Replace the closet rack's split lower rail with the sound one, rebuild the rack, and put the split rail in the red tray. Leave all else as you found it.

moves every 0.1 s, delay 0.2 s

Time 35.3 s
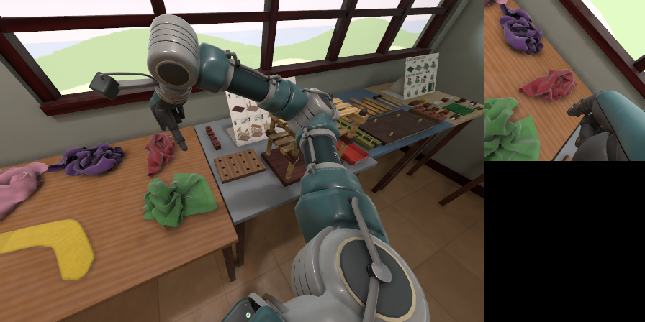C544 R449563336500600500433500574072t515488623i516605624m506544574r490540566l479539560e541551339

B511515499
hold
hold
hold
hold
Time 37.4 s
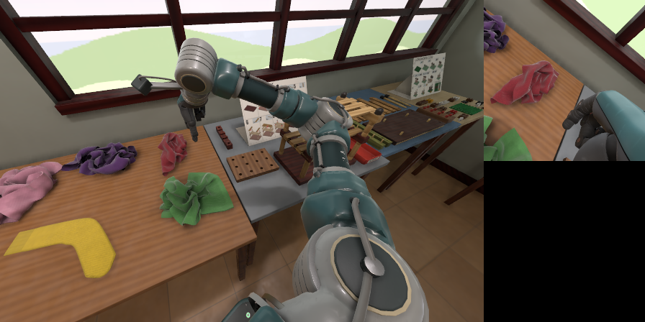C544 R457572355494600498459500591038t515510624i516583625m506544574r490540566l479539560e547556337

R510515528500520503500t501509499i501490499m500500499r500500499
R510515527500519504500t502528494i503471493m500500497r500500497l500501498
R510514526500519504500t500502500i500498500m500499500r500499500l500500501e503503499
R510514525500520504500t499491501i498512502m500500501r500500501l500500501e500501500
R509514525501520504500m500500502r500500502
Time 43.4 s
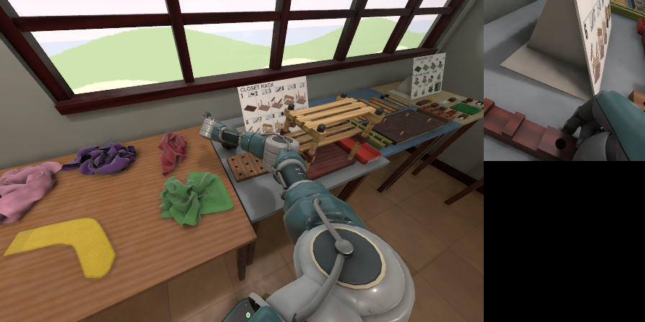C544 R477638419485593534591499541014t515526624i516565625m506544571r490540563l479540556e523582336

hold
Rm500500497r500501497l500500498
hold
Rm500500497r500501498l500501498
R502498498499498499500
R504498497498496499500m500501498r499501499
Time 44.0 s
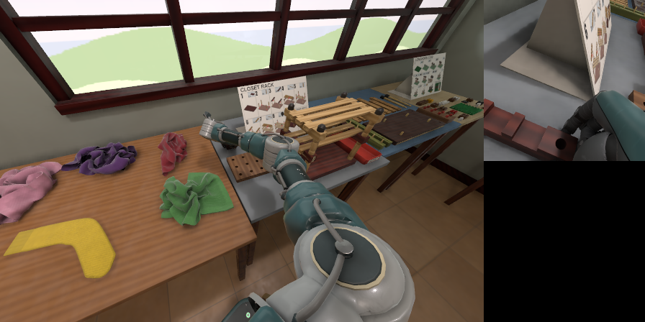C544 R477638419485593534591499541014t515526624i516565625m506544566r490541558l479540553e523582336

R507498495496493498500
R509498494494490497500
R511498494493488496500m500501499r500501499l500501499
R511498493493488496500e516493501
R511498493493487495500
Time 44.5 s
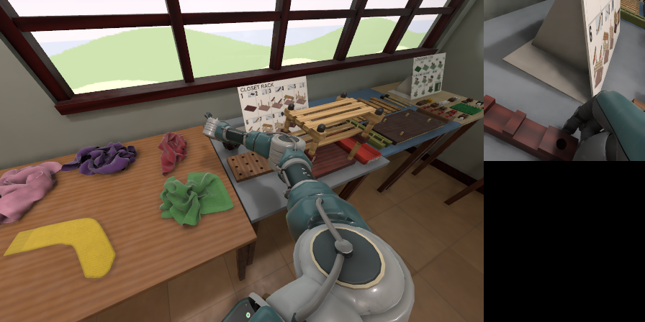C544 R480638417485595526586499551014t515526624i516565625m506545563r490542557l478541551e527581336

R510498493494487495500
R511499493494487495500
R511499492494487494500
R511498493494487494500
R510498493494487494500
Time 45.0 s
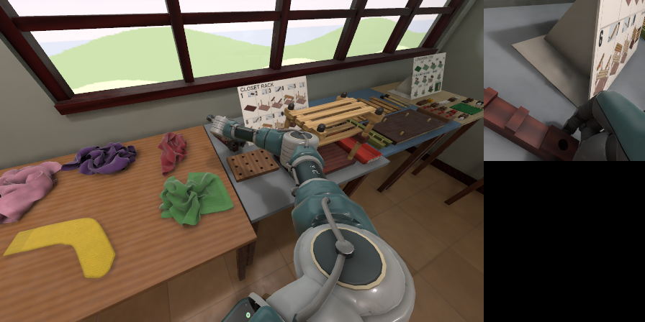C544 R486637414490599513573499569015t516526624i516565625m506545563r490542556l478542551e536578337

R510499493494488494500
R509499493495489494500
R507499494497491495500
R505499496498494497500
hold
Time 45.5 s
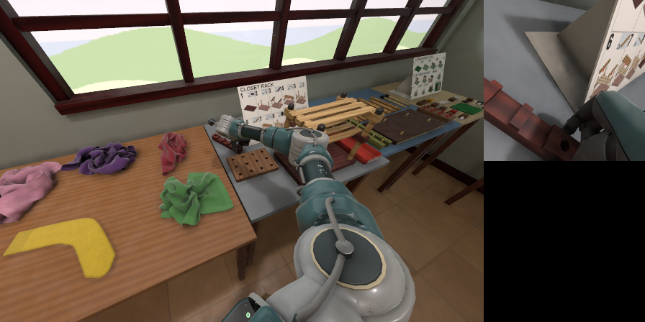C544 R491637411499600502557499582015t516526624i516566625m506545563r490542556l478542551e541576336

R501499498499499499500
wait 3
Rt500507498i501493498
R500498499t501500500i500499500
Rt500499500i500501500
Rt500499500i500502500
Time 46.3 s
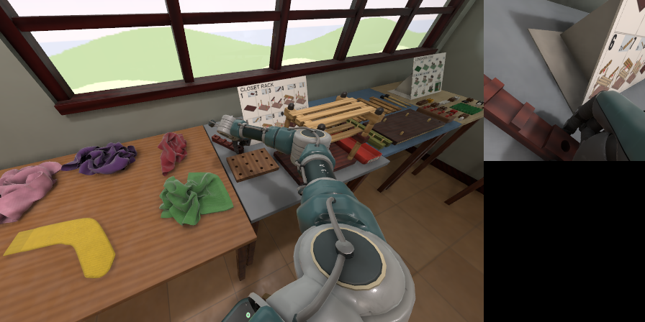C544 R492637410501600500554499584015t516525624i516566625m506545563r490542556l478542551e543576336

R500499499t500498500i500502500
Rt500498500i500503500
Rt500493500i500508500m500499504r500500503l500498503
Rt499494500m500498507r500499504
Rt499496500m500498507r500497504l501498506
Rm500499507r500499505l501500504
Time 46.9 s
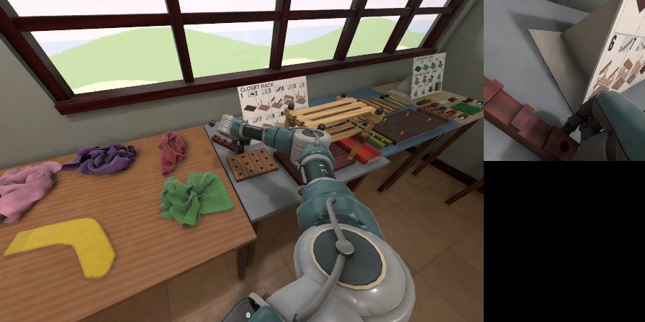C544 R492637410501600500554499584020t516522624i515570626m506545563r490542556l478542551e543576336

Rm500500505l501500502
Rr500500504l500500502
Rr500500502
Rr500500502l500500502
R500498499r500500502
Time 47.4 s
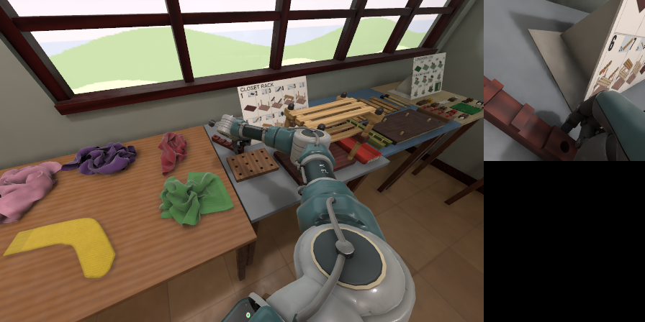C544 R492637410501600500554499584028t515517624i515576626m506543573r490541563l479540557e543576336

hold
R498498501l501499501
R493499504m500500501
R485499509501501501500
R476500514501502501500
R470500518500503500500
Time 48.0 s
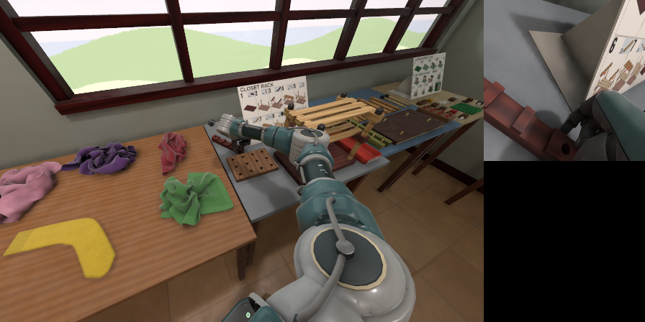C544 R491637411501600500554500584028t515517624i515576626m506543574r490540566l479539559e541576336

R468501519500503500500e446500503
R473500516
R481499512501502500500
R489499506
hold
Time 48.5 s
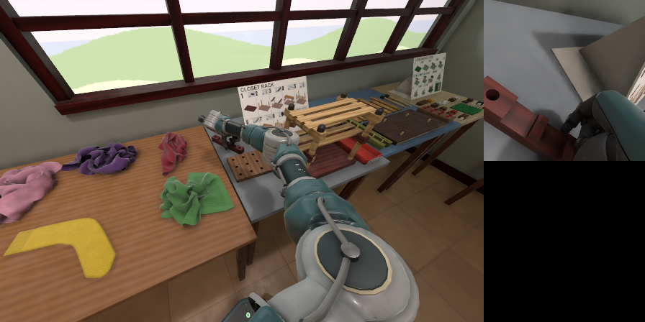C544 R478638420500600500557500582028t515517624i515576626m506543575r490540566l479539559e521577338

hold
hold
hold
hold
R500500498
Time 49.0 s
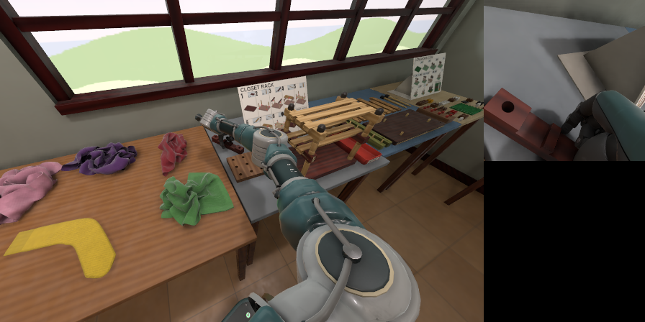C544 R475638422501600500558499582028t515517624i515576626m506543575r490540566l479539559e514577337

hold
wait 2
R501498497t500505500i500495500
R501498496
Ri500495500
Rt500504500i500495500
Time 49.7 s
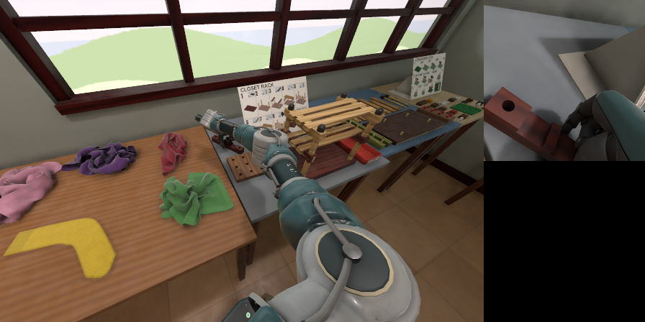C544 R475638422501600500558499582026t515518624i516575626m506543575r490540566l479539559e515577337

Ri500495500
Rt500503500i500495500
Rt500504500i499500500
hold
Rt500502500i500495499
Rt500506498i501488497m500500497r500500498l500501498
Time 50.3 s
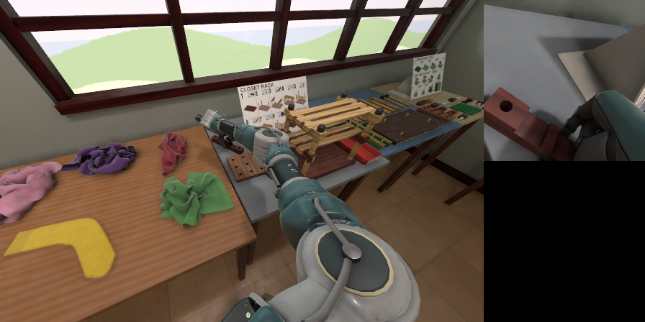C544 R475638421501600500558499582016t515524624i515568626m506543575r490540566l479539559e515577337

Rt501511497i503483495r500500497l500500497
R500498498t501513497i502485496m500500497l501500497
R500492498t501515496m500500497r500500497l501500497
R500484498m500500497r500500497
R501474497501499500500m500500497r500500497l500500498
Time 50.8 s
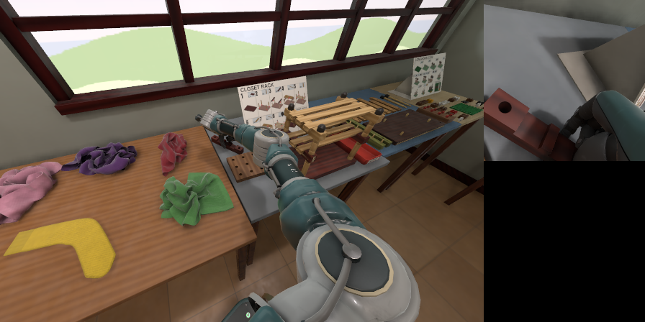C544 R475638421501600500558500582014t515525624i516565625m507543572r490540564l479539557e515577337

R503466494501498500500t501514497m500500497r500500497l500500498
R508460486500494500500
R514459476500489500500m500500497r500501497l500501498
R521464465500485500500e560484498
R526470458500484500500m500500497
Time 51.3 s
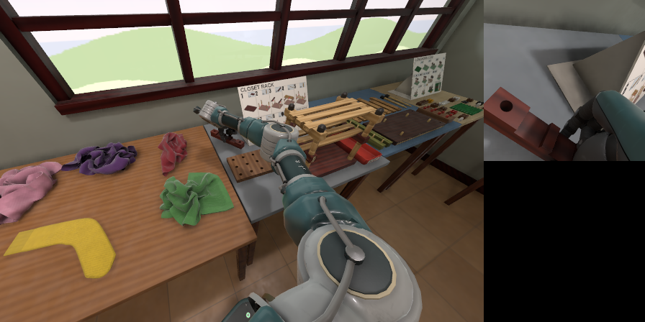C544 R476625419501600501555499584014t515525624i515565625m507544567r490540560l479539554e523572338

R529481453499487500500m500501498r499501498l500501499
R530492451499490500500
R530506451
R530515454499498500500m500501499r500502499l500501499
R527522461
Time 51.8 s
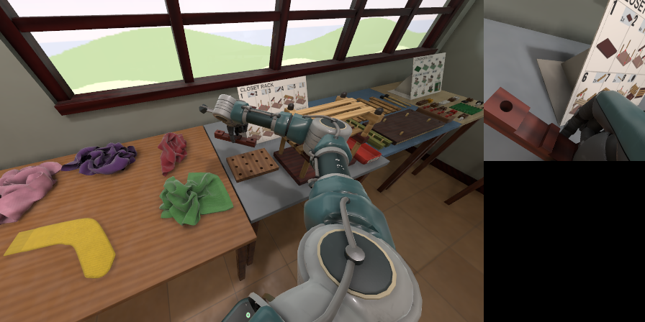C544 R488613400500600502535498594014t515525624i515565625m507544564r490541557l478541551e553566334

R522524470
R514522481
R507518490
R502511496
R500504498
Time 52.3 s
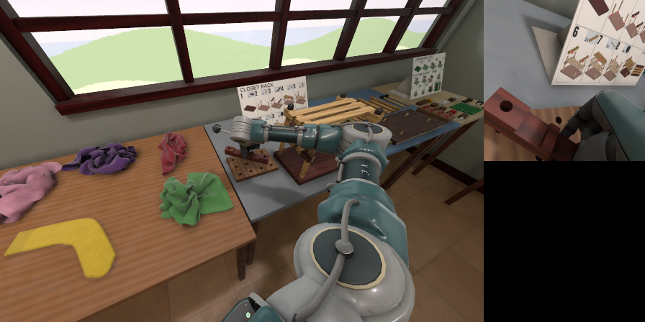C544 R500623383500600501533499594015t515525624i515565625m507545563r490543556l478542551e569565327

hold
hold
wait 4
R500499500
hold
hold
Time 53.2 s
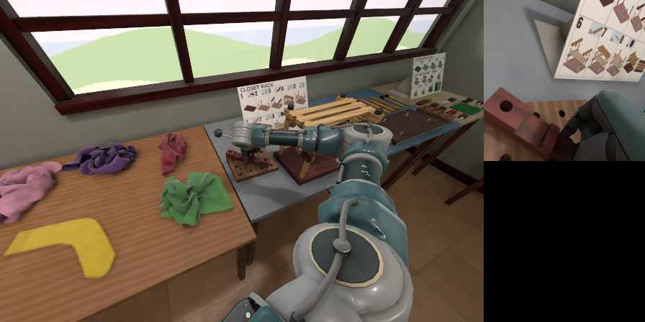C544 R501626382500600501533499594015t515525624i515565625m507545563r490543556l478542551e570566326

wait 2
R500501499t500514496
R500503500
R500505500
R500504500
R500504500
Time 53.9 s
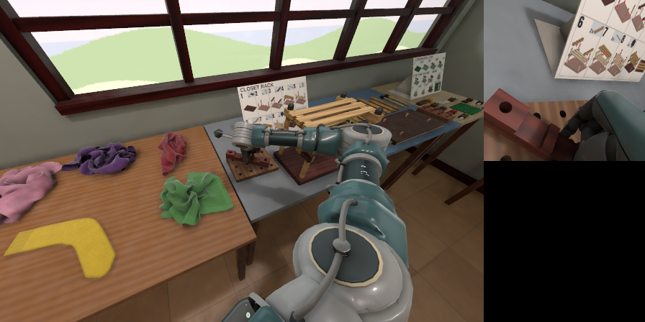C544 R501627383500600501533499594015t515525624i515565625m507545563r490543556l478542551e569566326

R500505500
R500506499
R500505498
R500504498
R500503499
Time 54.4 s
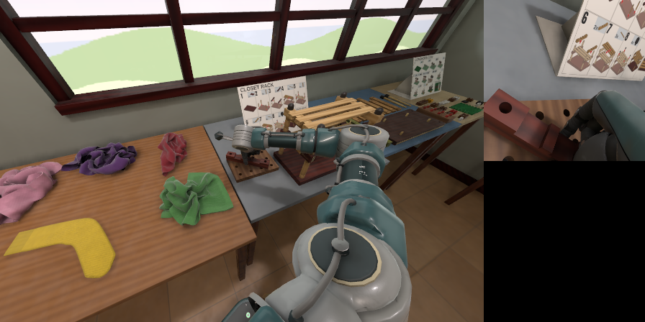C544 R501630384500600501533499594015t514525624i515565625m507545563r490543556l478542551e569567327

R500502499
R500502499
R500503499
R500503499
R500502499
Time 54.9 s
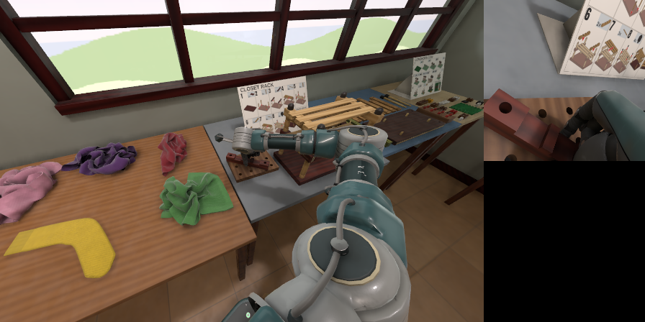C544 R501632384500600501533499594015t514525624i515565625m507545563r490543556l478542551e569567327

R500502498
R500503498
R500503498
R500499499
hold
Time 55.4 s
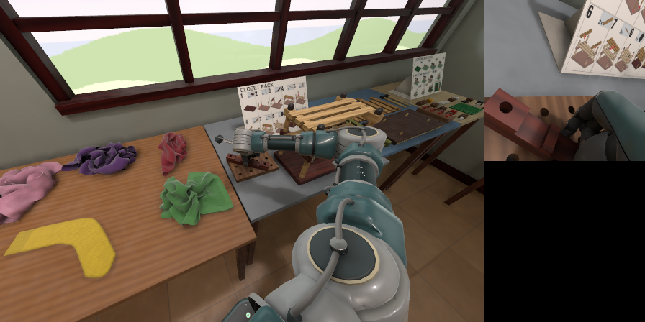C544 R501634384500600501533499594015t514526624i515565625m507545563r490543556l478542551e568568327

hold
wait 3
Rt501508498i502492498
R501499499t500501500i500499500
Rt500499500i500501500
Rt500499500i500502500
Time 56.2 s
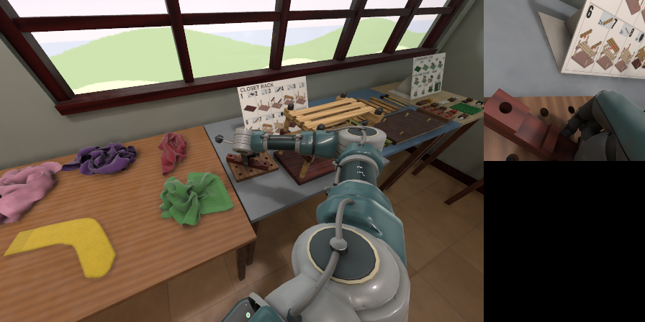C544 R501634384500600501533499594015t514525624i515565625m507545563r490543556l478542551e568568327

Rt500498500i500502500
Rt500498500i500503500
Rt500493500i500509500m500499504r500499502l500499501
Ri500508500m500499506r500498506l501498505
Rt501497500m500500506r500499504l500498504
Rm499500506r500497504l501498504
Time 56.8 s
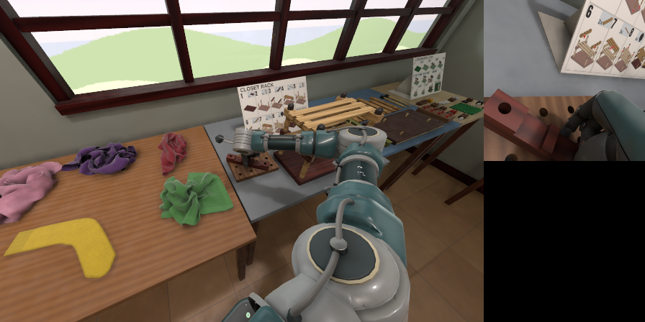C544 R501634384500600501533499594022t514521624i515571626m507545563r490543556l478542551e568568327

Rm499499505r500498504l501499504
R500499499m500499504
R500499500l500500503
R500498500r500500502
R500496500m500500501
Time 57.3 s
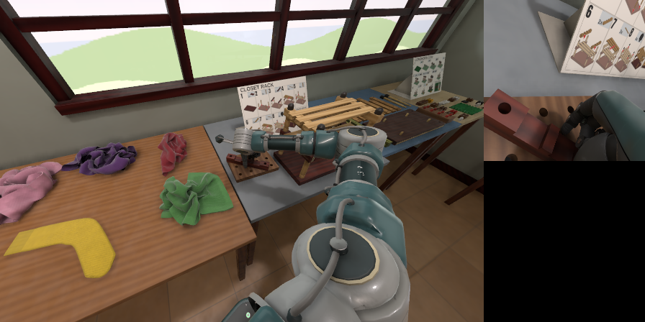C544 R501634384500600501533499594027t515518624i515576626m506543573r490539564l479539558e568568327

R500493499r500501501
R500486498r500501501
R499478498
R497469499500497500500
R493461499500490500500
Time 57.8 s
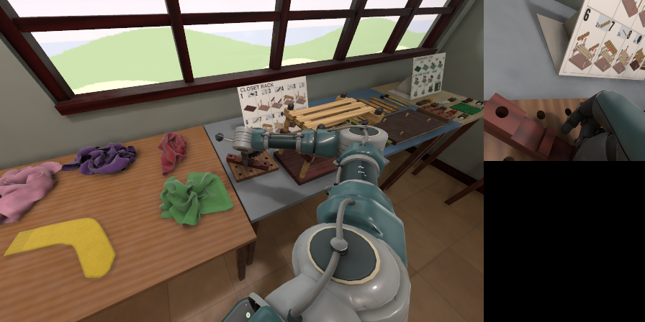C544 R501631384500600501533499594027t515518624i515576626m506543574r490540566l478539559e569567326

R491458498501485500500
R490459498501482500500
R489463497501481500500
R488466497501481500500
R487468497501481500500
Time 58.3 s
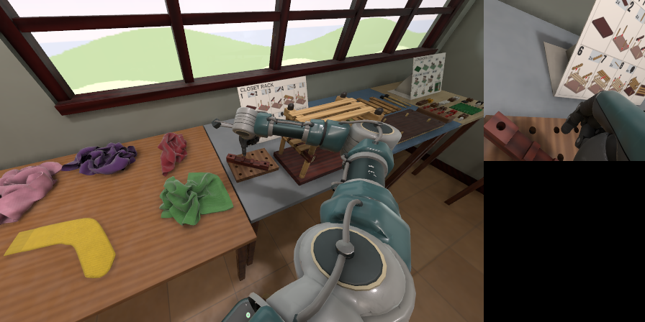C544 R498613384500600501516499599027t515518624i515576626m506543574r490540566l478539559e572563325

R487470496501481501500
R486471495501481501500
R485472495501481501500
R484473495501481500500
R483474495501481501500
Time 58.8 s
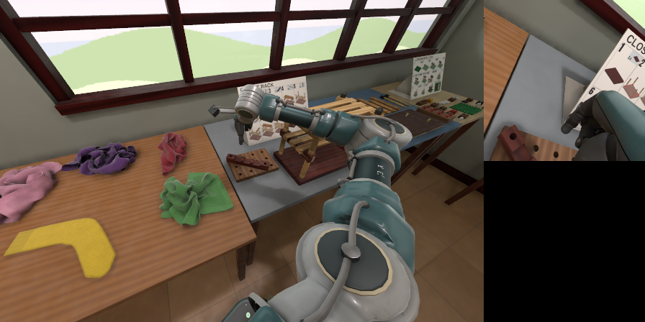C544 R492597383499600503483497598027t515518624i515576626m506543574r490540566l478539559e573560324

R482474494501481501500
R480475493501481501500
R477476492501481501500
R474478491501481501500e487497509
R472481490501482501500e484496510
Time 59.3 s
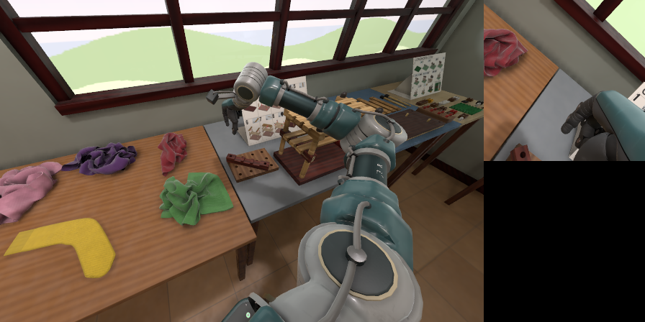C544 R484585381498600504454496589027t515518624i515576626m506543574r490540566l478539559e571559326

R470487489501484501500
R473492489501487501500
R478497491500491501500
R486499493500495500500
R493500496500498500500
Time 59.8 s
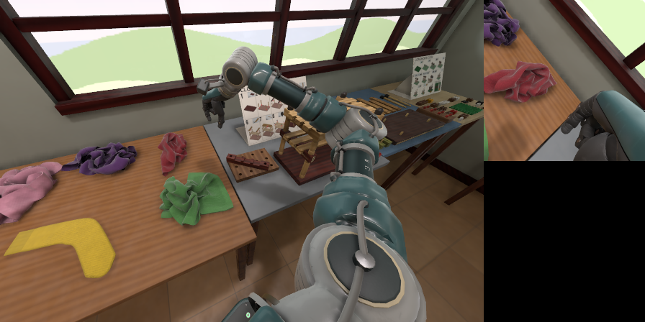C544 R469576376495600504428493569027t515518624i515576626m506543574r490540566l478539559e563559331

hold
hold
hold
R500498498
R500492498e502493499
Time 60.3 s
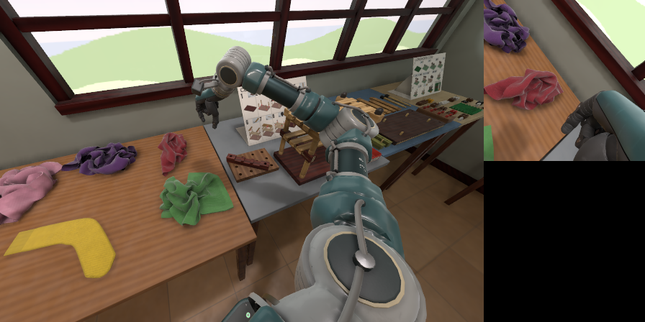C544 R465576375495600504425493566027t515518624i515576626m506543574r490540566l478539559e560559332

R500484498e502484499
R500476498e502476499
R500472498e501474500
R500470499e498475501
R500475499e499479500
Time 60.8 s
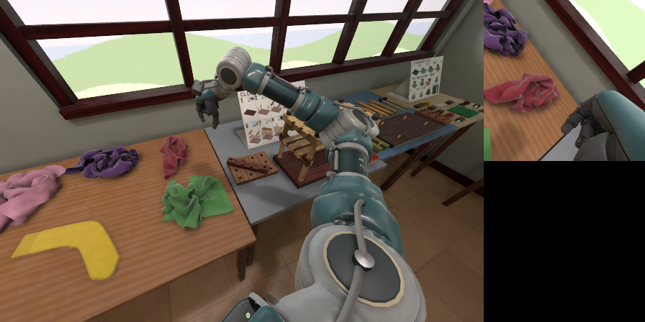C544 R465576375495600504425493566027t515518624i515576626m506543574r490540566l478539559e560560332

R500477498e500479500
R500478498e501478499
R500475498e501477500
R500479498e501481499
R500484499e502481499
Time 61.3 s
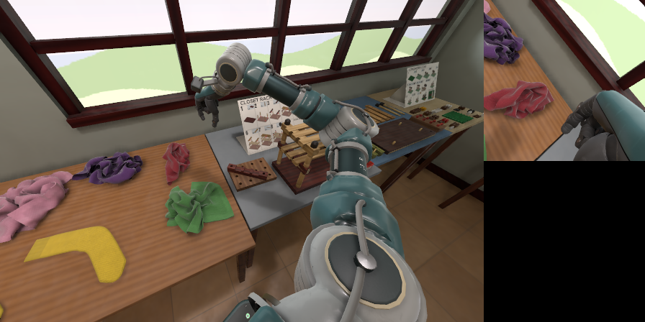C544 R465575375495600504425493566027t515518624i515576626m506543574r490540566l478539559e560558332

R500492499e502487499
hold
hold
hold
hold
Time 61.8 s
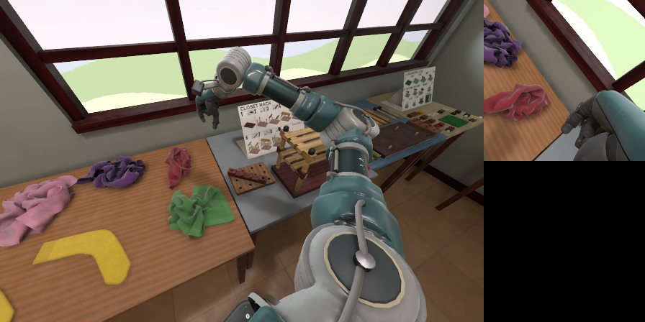C544 R465576375495600504425493566027t515518624i515576626m506543574r490540566l478539559e560559332

hold
B499497496
B496490488
B493481477
R503499499 B489472466
B486465456
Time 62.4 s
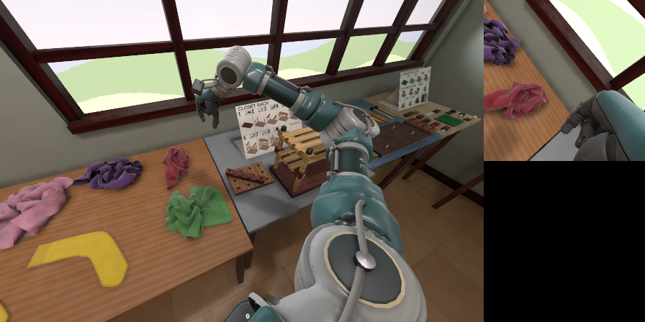C544 R466576375495600504425494566027t515518624i515576626m506543574r490540566l478539559e560559332

B484459449
B482455445
B481453442
B480453441
B481454442
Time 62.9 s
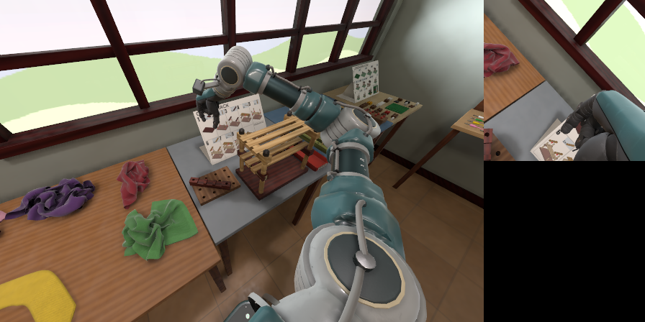C544 R466576375495600504425493566027t515518624i515576626m506543574r490540566l478539559e556559332

B482456446
B484460451
B487466458
B490474467
B493482477
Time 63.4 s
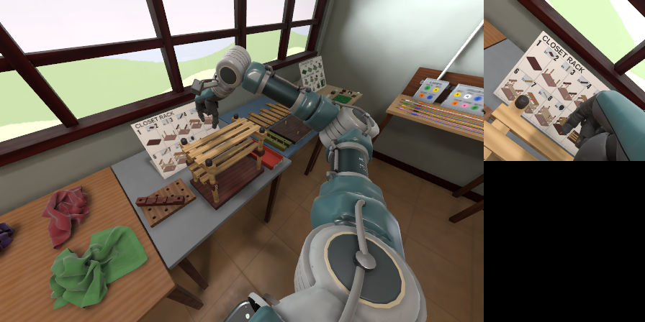C544 R465576374494600504425493566027t515518624i515576626m506543574r490540566l478539559e556559332

B496491488
hold
hold
hold
hold
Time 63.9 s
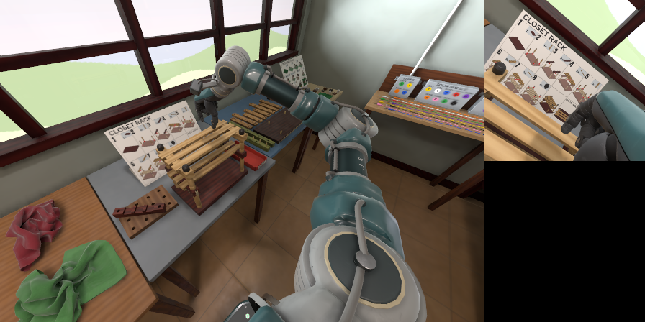C544 R464576374495600504425493566027t515518624i515576626m506543574r490540566l478539559e559559332

hold
hold
hold
hold
R500492498t500503501i500496500
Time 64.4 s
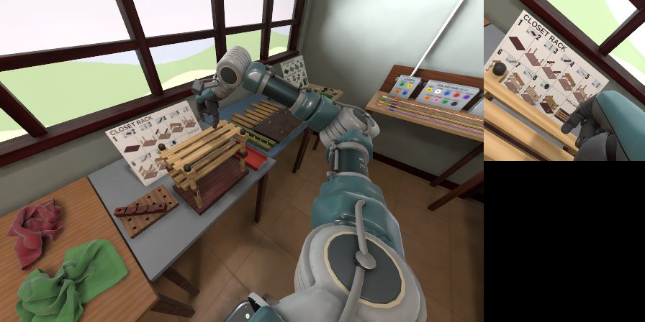C544 R465576375495600504425493566027t515518624i515576626m506543574r490540566l478539559e560559332

R501484497t500503500
R505480493t501508499i501491499m500500498r500500498l501500499
R510484489501501500500t500501500i500498500m499500500r499500500l501500500
R514495486i500501500m500500501r500500501
R514508486i499503500r500500501l500500501
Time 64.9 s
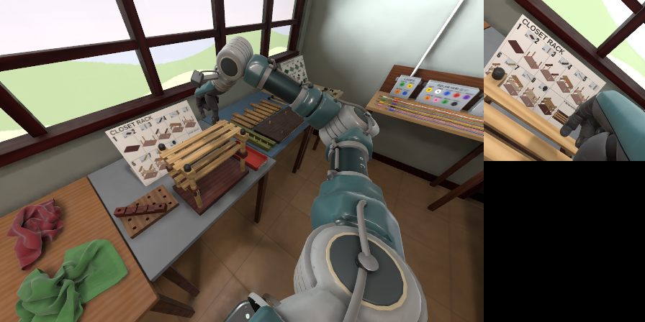C544 R466571374495600504425493566021t515522624i515572625m506543574r490540566l479539559e560558332

R508524491t500499500
R500534497
R491540504
R485539507
R487531506
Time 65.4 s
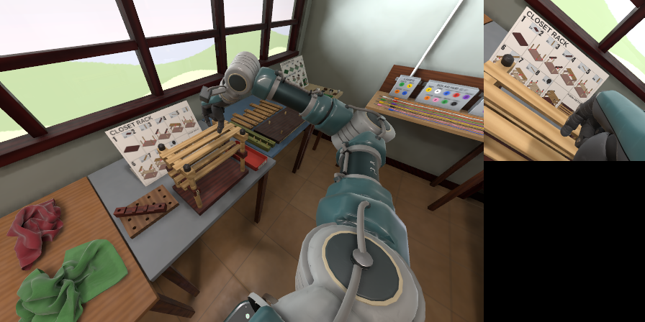C544 R470580370495600505426493566022t515521624i515572625m506543575r490540566l479539560e566559329

R493522503
R498510500
R500503498
R500500498
hold
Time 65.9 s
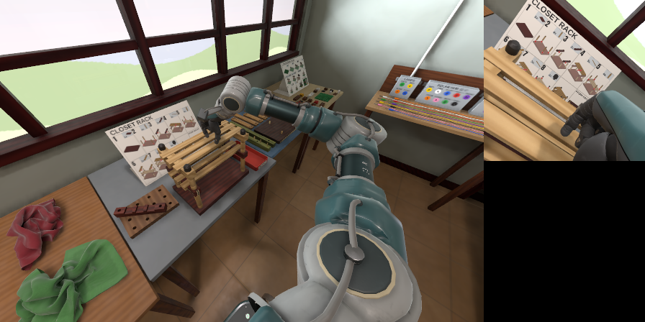C544 R466592373495600505425493566022t515521624i515572625m506543575r490540566l479539560e565562329

hold
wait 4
R500504498
R500509498
R500515498
R500517498
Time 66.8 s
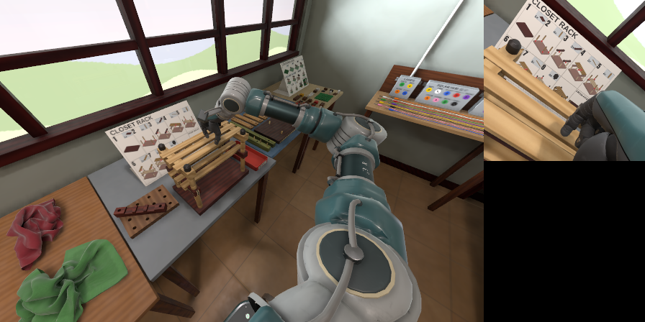C544 R466593373495600505425493566022t515521624i515572625m506543575r490540566l479539560e565562329

R500516498
R500511499500499500500
R500506499
hold
hold
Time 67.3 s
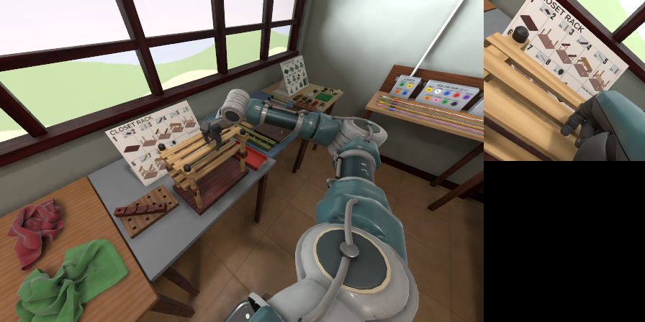C544 R466601373495600505425493566022t515521624i515573625m506543575r490540566l479539560e566564329

R499499498
hold
Rt500505500i500501500
hold
R500499498t500505500
Rt500504500
Rt500504500
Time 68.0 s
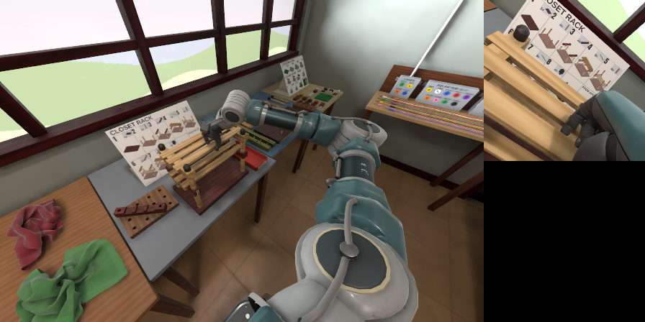C544 R466601373495600505425493566019t515524624i515572625m506543575r490540566l479539560e566564329

hold
Rt499504500
hold
Rt500499500
Rt501504498i501494499m500500499r500500499l500500499
Rt501509497i501489498m500500497r500500497l501500497
Rt501513496i502486497
Rm500500497r500500497l501501497
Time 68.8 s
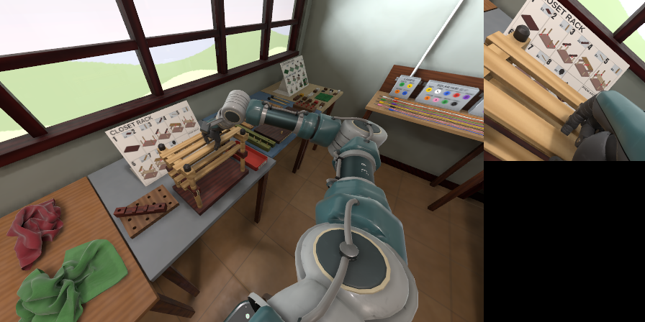C544 R466601373495600505425493566013t515530624i515572625m506543574r490540566l479539559e566564329

Rm500500497r500500497l501500497
Rm500500497r500500497
Rm500500497r500500497l500500498
Rm500500497r500500497l500500498
hold
R500496499m500500497r500501498l500501498
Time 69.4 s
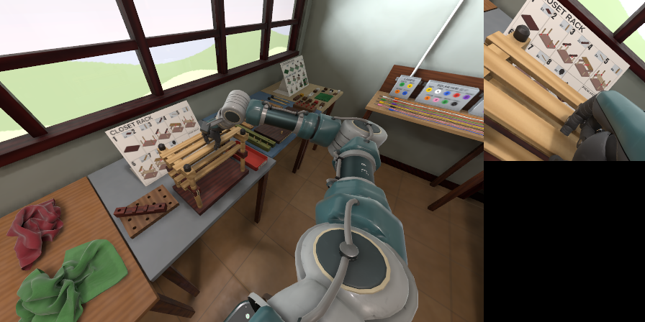C544 R466601373495600505425493566011t516531624i516571625m507544568r490540560l479539554e566564329

R500491499
R499484498m500500497r500501498
R499476498
R496469494m500501498r499501499l500501499e494492504
R491465489
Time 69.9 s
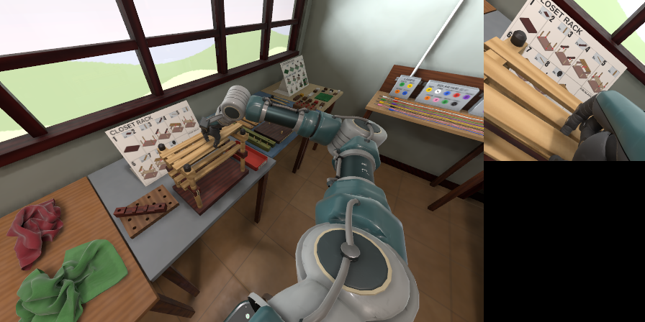C544 R466597373495600505425493566012t516531624i516571625m507544564r490541557l479540552e565563329

R483466478
R477469466m500501500r500502499
R473476456
R472483450
R472490447
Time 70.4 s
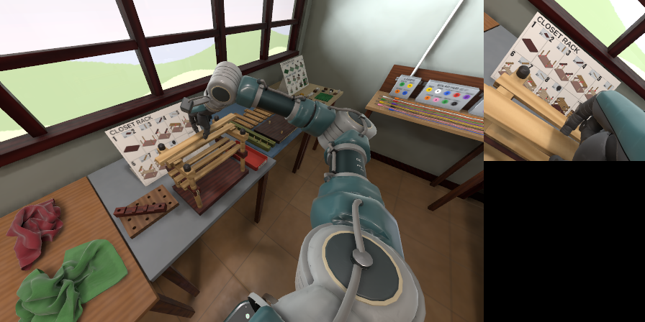C544 R459581363495600505425493566012t515531624i516571625m507545563r490542556l478541551e559560332

R473494446e471495510
R473498446
R473500446500499500500
R474503445499498500500
R474503446500498500500
